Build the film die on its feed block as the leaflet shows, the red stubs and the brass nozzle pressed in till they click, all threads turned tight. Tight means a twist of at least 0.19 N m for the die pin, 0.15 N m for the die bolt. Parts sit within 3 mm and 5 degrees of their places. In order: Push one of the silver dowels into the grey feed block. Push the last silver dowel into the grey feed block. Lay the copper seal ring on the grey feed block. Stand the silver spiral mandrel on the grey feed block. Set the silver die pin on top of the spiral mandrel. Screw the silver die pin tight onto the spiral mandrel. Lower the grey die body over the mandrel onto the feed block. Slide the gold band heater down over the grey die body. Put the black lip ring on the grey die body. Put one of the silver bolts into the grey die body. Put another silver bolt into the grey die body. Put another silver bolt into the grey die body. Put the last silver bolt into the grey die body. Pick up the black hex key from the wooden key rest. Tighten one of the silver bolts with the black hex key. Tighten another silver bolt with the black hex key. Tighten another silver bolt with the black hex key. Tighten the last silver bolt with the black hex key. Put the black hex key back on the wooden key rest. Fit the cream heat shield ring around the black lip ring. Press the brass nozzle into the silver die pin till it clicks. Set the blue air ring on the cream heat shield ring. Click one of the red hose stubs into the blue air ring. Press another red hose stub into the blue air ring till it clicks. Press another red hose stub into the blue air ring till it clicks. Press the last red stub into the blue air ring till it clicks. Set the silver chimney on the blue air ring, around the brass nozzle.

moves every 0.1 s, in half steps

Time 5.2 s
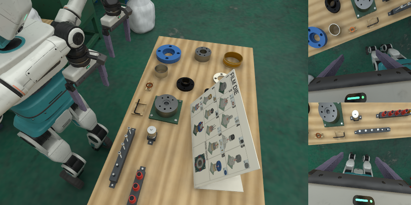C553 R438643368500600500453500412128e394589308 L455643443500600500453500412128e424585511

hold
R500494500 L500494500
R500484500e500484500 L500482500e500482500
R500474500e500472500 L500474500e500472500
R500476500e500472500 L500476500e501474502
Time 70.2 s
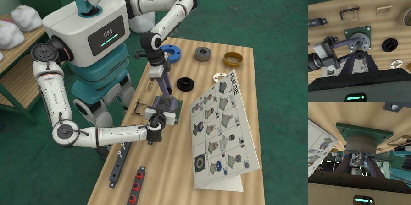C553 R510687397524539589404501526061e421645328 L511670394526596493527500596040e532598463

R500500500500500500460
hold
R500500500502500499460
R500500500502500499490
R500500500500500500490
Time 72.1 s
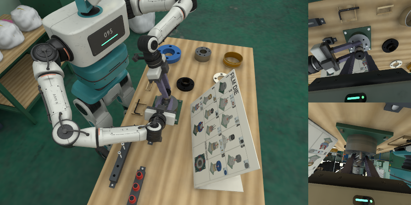C553 R510687397524539589404501526039e421645328 L510672395529595492527500596040e532598462

hold
hold
hold
hold
L500500500501500506500
L500502500504500514500
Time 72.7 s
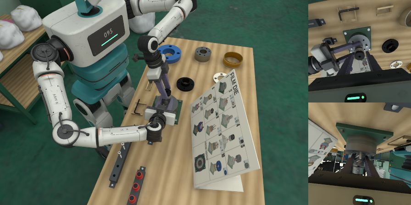C553 R510687397524539589404501526039e421645328 L509672395527596493527500596051e532599462

L500502500506500522500
L500502500508500528500
L500502500508500528500
L498502501506500526500
L498500501504482519500
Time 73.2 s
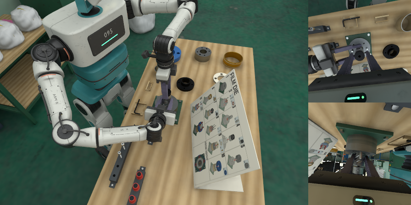C553 R510687397524539589404501526039e421645328 L509673395506600498527500596051e535604465

L500500500501450509500
L500500500501426502500
L500500500500420500500
L500500500500438500500
L500500500500470500500
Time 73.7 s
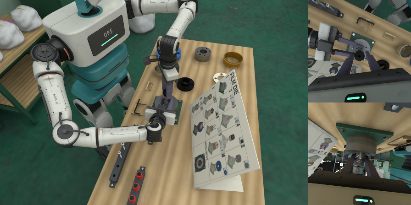C553 R510687397524539589404501526039e421645328 L509673395500600500470500595051e535604466

hold
hold
L500500500500500500485
hold
hold
hold
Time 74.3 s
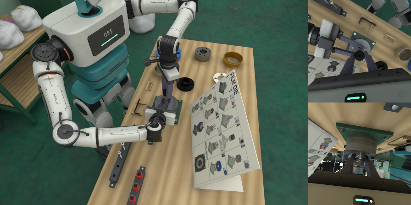C553 R510687397524539589404501526039e421645328 L509673395500600500467500594039e535603466

hold
hold
L500500500500524500495
L500500500500568500500
L500500500500598500500
L500500500500606500500
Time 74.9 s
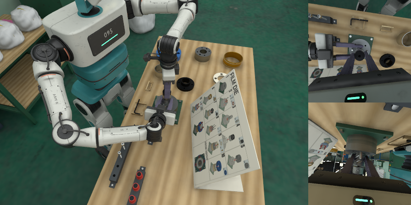C553 R510687397524539589404501526039e421645328 L509673395500600500509500600040e535605465

L500500500499608498500
L500500500499608498500
L500500500500608500500
L500500500500608500500
L500500500500608500500e500502500
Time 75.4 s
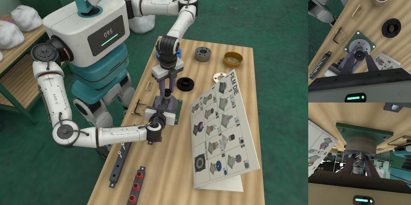C553 R510687397525539589404501526039e421645328 L509673395500600500589500545040e535608465

L500500500500608500500
L500500500500608500500
L500500500500608500500
L500500500500608500500
L500500500500608500500
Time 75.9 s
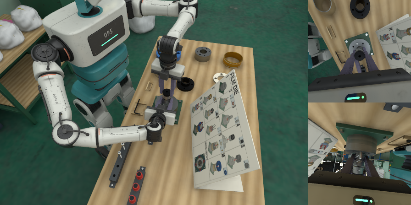C553 R510687397525539589404501526039e421645328 L509673395500600500586500448040e536609465

L500500500500608500500
L500500500500608500500
L500500500500606500500
L498500501500606500500
L498500501500608500500
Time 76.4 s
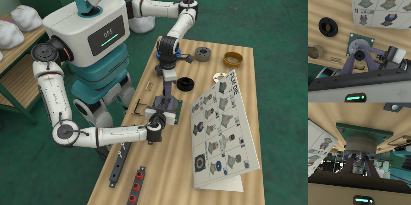C553 R510687397524539589404501526039e421645328 L509673395500600500503500400040e536611465

L500500500500608500500
L500500500501608502500
L500500500500608500500
L498500501500608500500e500500500
L498500501500608500500
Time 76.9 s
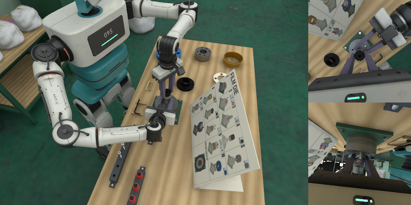C553 R510687397524539589404501526039e421645328 L509673395500600500417500445040e536613465

L498500501500608500500
L500500500500608500500
L500500500501584502500
L500500500500540500500
L498500501500510500500
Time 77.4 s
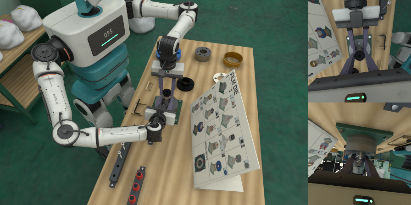C553 R510687397524539589404501526039e421645328 L509673395500600500402500520040e536614465

hold
hold
L500500500500500500510
hold
hold
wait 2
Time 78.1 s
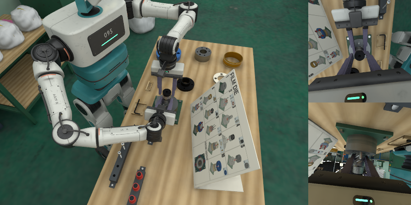C553 R510687397524539589404500526039e421645328 L509673395500600500402500520050e536614464

L500500500
L500500500500476500500
L500500500500434500500
L500500500500404500500
L500500500500394500500
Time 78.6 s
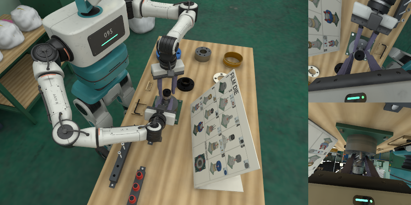C553 R510687397524539589404500526039e421645328 L509673395500600500402500478050e536613465

L500500500500394500500e500488504
Re501494497 L500500500500394500500
L500498500500394500500
L500500500498394501500
L500500500498392501500
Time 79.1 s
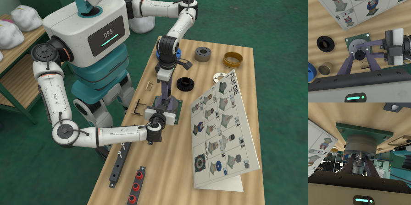C553 R510687397524539589404500526039e421644328 L509673395500600500475500403050e536611465

L500500500500392500500
L500500500500394500500
L500500500500394500500
L500500500500394500500
L499500498500394500500
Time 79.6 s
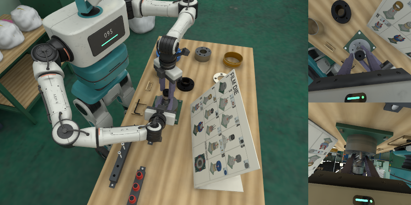C553 R510687397524539589404500526039e421644328 L509673395500600500568500427050e536610465

L500500500498392501500
L500500500498392501500
L500500500500394500500
L502500499500394500500
L502500499500394500500
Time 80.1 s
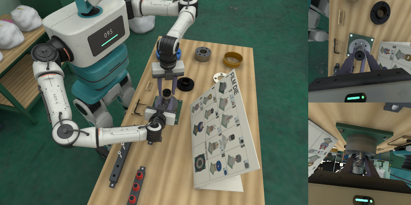C553 R510687397524539589404500526039e421644328 L509673395500600500600500508050e536609465

L500500500500394500500e498486501
L498500501500392500500
L500500500500392500500
L500500500500394500500
L500500500500394500500
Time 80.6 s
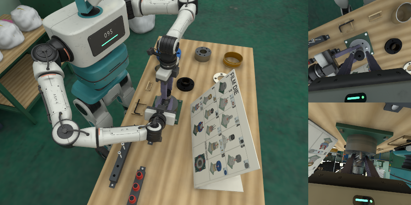C553 R510687397524539589404500526039e421644328 L509673395500600500538500593050e535606465

L500500500500394500500
L500500500500394500500
L500500500500416500500
L500500500500460500500
L500500500500490500500
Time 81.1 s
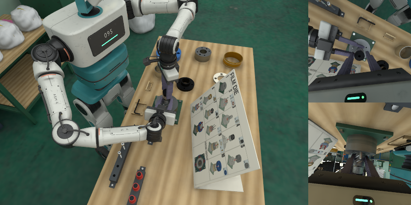C553 R510687397524539589404500526039e421644328 L509673395500600500471500596050e535604466

hold
L500500500500500500486
hold
hold
hold
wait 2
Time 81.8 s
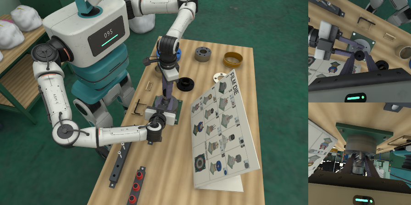C553 R510687397524539589404500526039e421644328 L509673395500600500471500596040e535604465

L500500500500524500500
L500500500500568500495
L500500500500596500500
L500500500500606500500
L500500500500606500500
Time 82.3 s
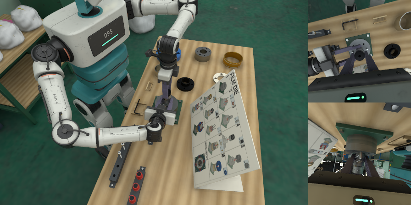C553 R510687397524539589404500526039e421644328 L509673395500600500542500591040e535606465

L500500500500606500500e501500502
R500500500500500500500 L500500500500608500500
L500500500500608500500
L500500500500606500500
L500500500500606500500
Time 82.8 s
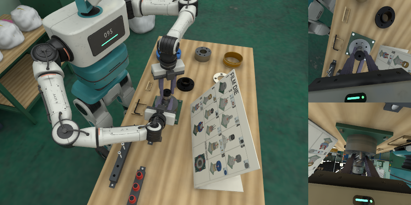C553 R510687397525539589404500527039e421644328 L509673395500600500599500514040e535608465

L500500500500608500500
L500500500500608500500
L500500500500606500500
L500500500500606500500
L500500500500608500500
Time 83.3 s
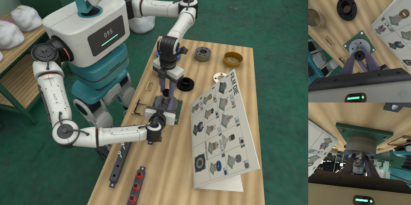C553 R510687397525539589404500527039e421644328 L509673395500600500565500424040e536610465

L500500500500608500500
L500500500500606500500
L498500501500606500500
L498500501500608500500
L498500501500608500500
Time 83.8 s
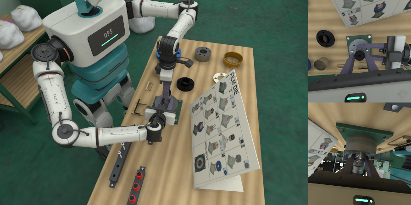C553 R510687397525539589404501526039e421644328 L509673395500600500471500404040e536612465

L500500500500606500500
L500500500500606500500e500500500
L498500501500606500500
L498500501500608500500
L498500501500608500500
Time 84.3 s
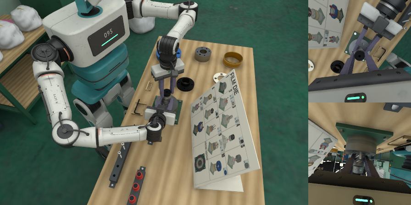C553 R510687397525539589404500526039e421644328 L509674395500600500404500473040e536613465

L500500500500606500500
L500500500500582500500
L500500500500540500500
L500500500500512500500
hold
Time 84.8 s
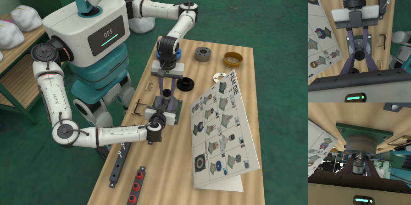C553 R510687397525539589404500526039e421644328 L509674395500600500402500521040e536614465

hold
L500500500500500500510
hold
hold
hold
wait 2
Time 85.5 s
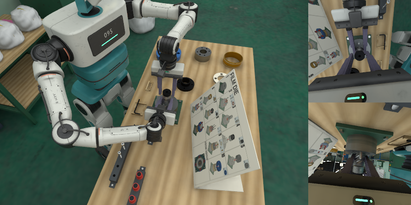C553 R510687397524539589404500526039e421644328 L509674395500600500402500521050e536614465

L500500500500476500500
L500500500500432500500
L500500500500404500500
L500500500500396500500
L500500500500394500500e499492498
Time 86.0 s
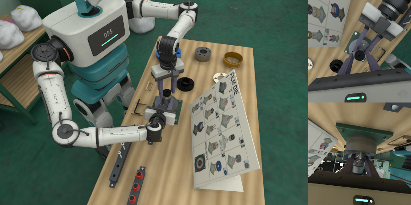C553 R510687397524539589404500526039e421644328 L509674395500600500413500451050e536614465

L500500500500392500500
L500500500500392500500
L498500501498394501500
L498500501498394501500
L500500500501394502500e499488503
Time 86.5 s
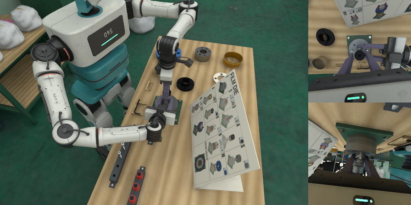C553 R510687397524539589404500526039e421644328 L509674395500600500495500400050e536612465

L500500500501394502500
L500500500500394500500
L500500500500394500500
L500500500500394500500
L500500500500394500500
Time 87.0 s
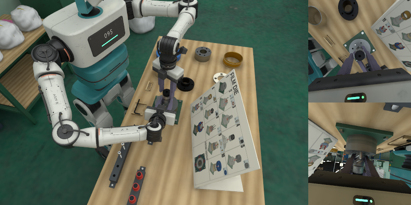C553 R510687397524539589404500526039e421645327 L509674395500600500581500441050e536610465

L500500500500394500500
L502500499500394500500
L500500500500394500500
L500500500500392500500
L500500500500392500500
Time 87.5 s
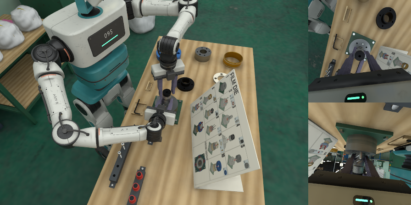C553 R510687397524539589404500526039e421645327 L509674395500600500593500537050e535608465

L500500500500394500500
L500500500500394500500
L500500500500394500500
L500500500500394500500
L500500500500394500500e498482501
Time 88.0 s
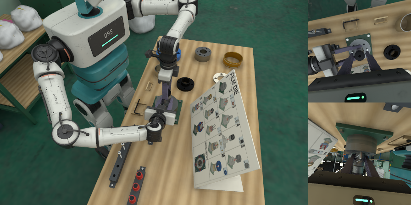C553 R510687397524539589404500526039e421645327 L509674395500600500520500598050e535606466

L500500500500394500500
L500500500500418500500
L500500500500460500500
hold
hold
L500500500500500500486
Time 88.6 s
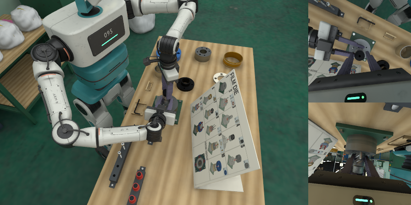C553 R510687397524539589404500526039e421644328 L509674395500600499472501596050e535604466

hold
hold
hold
hold
hold
L500500500500524500500
